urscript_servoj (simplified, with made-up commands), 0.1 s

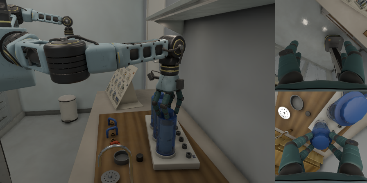R joints 29 87 -24 81 86 -95 -11, 404 -581 210, 0 0 -100, 100 5 0, 39, tips 18 -28 131, 19 28 131, -19 28 131, -19 -27 131. L joints -23 130 27 103 -55 81 -63, 448 318 325, 0 0 -100, 0 -100 0, 112, tips 19 66 131, 19 -66 131, -19 -66 131, -19 66 131. Torso joints 750. Base. Camera -50 -930 470, 63 71 -32, 74 -67 0
right: servoj([0.5036, 1.5167, -0.4124, 1.4058, 1.5067, -1.6502, -0.1933])
right: rq_move(166)
right: set_thumb([0.018, -0.028, 0.131])
right: set_index([0.019, 0.028, 0.131])
right: set_middle([-0.019, 0.028, 0.131])
right: set_ring([-0.019, -0.027, 0.131])
left: servoj([-0.4029, 2.2669, 0.4690, 1.7964, -0.9573, 1.4074, -1.0915])
left: rq_move(0)
left: set_thumb([0.019, 0.066, 0.131])
left: set_index([0.019, -0.066, 0.131])
left: set_middle([-0.019, -0.066, 0.131])
left: set_ring([-0.019, 0.066, 0.131])
set_torso([0.750])
set_base([0.000, 0.000, 0.0000])

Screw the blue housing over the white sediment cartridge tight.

right: servoj([0.5056, 1.5131, -0.4102, 1.4032, 1.5043, -1.6541, -0.8489])
right: rq_move(167)
right: set_thumb([0.018, -0.027, 0.130])
right: set_index([0.019, 0.027, 0.131])
set_base([0.000, 0.000, -0.0003])
